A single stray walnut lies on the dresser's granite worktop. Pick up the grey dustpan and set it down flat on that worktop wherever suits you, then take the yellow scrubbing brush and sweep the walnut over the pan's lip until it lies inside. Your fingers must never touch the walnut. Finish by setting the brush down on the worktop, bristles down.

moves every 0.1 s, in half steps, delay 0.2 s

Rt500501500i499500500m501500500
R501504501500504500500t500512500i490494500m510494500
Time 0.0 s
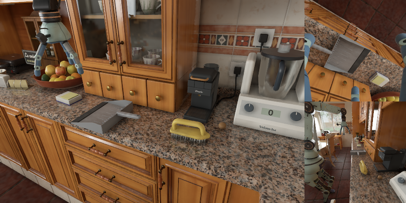C528 R421550413500600500411500546142t500418647i571541647m429541647e413486326

R506508505501512501500
R512516511500520503500t500511500i491495500m509495500
R517524514500530503500t500507499i491495499m509495499
R520528516502536504500t500506500i491495500m509495500
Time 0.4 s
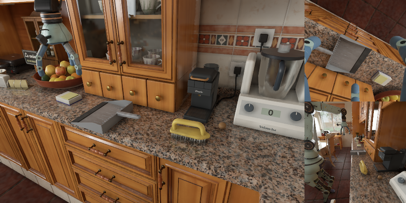C528 R422552414499600501415499553124t500430647i561535647m439535647e413487328

R520528516502538504500t500505500i491495500m509495500
R520528519502538504500t500506500i490494500m510494500
R520528519502536504500t500507500i490494500m510494500
R520528519500536503500t500508500i490494500m510494500
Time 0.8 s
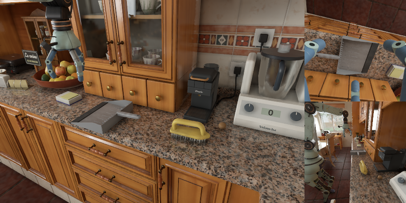C528 R427559418496600502437496577100t500438647i549528647m451528647e414488332

R520528516500538503500t500508500i490494500m510494500
R520528516502538504500t500508500i490494500m510494500
R520528516500536506500t500508500i496498500m504498500
R519528518499536504500t500508500i495497500m505497500
